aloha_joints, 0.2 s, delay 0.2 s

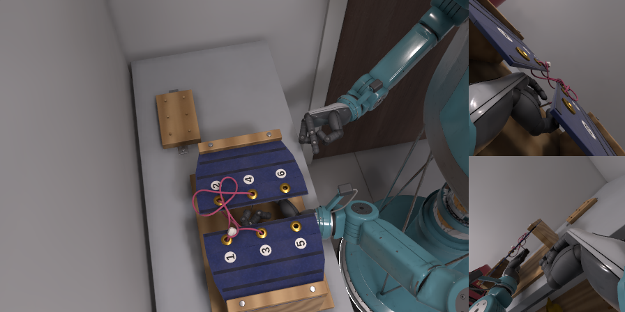R joints -23 27 -18 99 7 28 96, 351 -156 813, 45 89 0, 89 -45 1, 0, tips 21 44 80, 18 47 124, 6 44 74. L joints 45 8 -95 69 116 64 31, 530 -60 836, 61 -79 3, -79 -61 0, 13, tips 17 -28 107, 18 -67 108, 6 -43 74. Torso joints 303. Base. Camera 636 326 1674, -11 -51 -85, -97 25 -3
[0.781, 0.148, -1.662, 1.201, 2.022, 1.112, 0.546, 0.13, 0.017, -0.028, 0.107, 0.018, -0.067, 0.108, 0.006, -0.043, 0.074, -0.398, 0.465, -0.315, 1.733, 0.126, 0.490, 1.669, 0.00, 0.021, 0.044, 0.080, 0.018, 0.047, 0.124, 0.006, 0.044, 0.074, 0.303, 0.000, 0.000, 0.000]

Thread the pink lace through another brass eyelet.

[0.793, 0.127, -1.691, 1.164, 1.966, 1.163, 0.656, 0.13, 0.017, -0.028, 0.107, 0.018, -0.066, 0.108, 0.006, -0.044, 0.074, -0.399, 0.466, -0.314, 1.736, 0.126, 0.488, 1.669, 0.00, 0.021, 0.044, 0.080, 0.018, 0.048, 0.125, 0.007, 0.043, 0.074, 0.303, 0.000, 0.000, 0.000]
